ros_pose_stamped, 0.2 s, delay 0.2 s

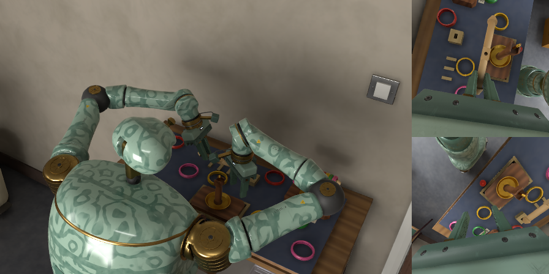R 396 -160 1058, 0 1 -100, 56 83 1, 51. L 525 26 1015, 2 -43 -90, -100 -1 -2, 15. Base. Camera -607 -587 2085, 70 38 -61, 50 -86 3
right_pose: {position: {x: 0.3955, y: -0.1600, z: 1.0582}, orientation: {x: -0.291, y: -0.957, z: -0.003, w: 0.000}}
right_gripper: {position: 0.0513}
left_pose: {position: {x: 0.5247, y: 0.0257, z: 1.0152}, orientation: {x: 0.691, y: -0.688, z: 0.163, w: 0.150}}
left_gripper: {position: 0.0145}
base: {forward: 0.0000, left: 0.0000, turn_left: 0.000}

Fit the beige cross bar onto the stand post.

right_pose: {position: {x: 0.3752, y: -0.1893, z: 1.0640}, orientation: {x: -0.066, y: -0.998, z: -0.003, w: 0.002}}
left_pose: {position: {x: 0.4487, y: -0.0066, z: 1.0501}, orientation: {x: 0.695, y: -0.684, z: 0.162, w: 0.154}}
left_gripper: {position: 0.0082}
base: {forward: 0.0001, left: 0.0000, turn_left: 0.000}
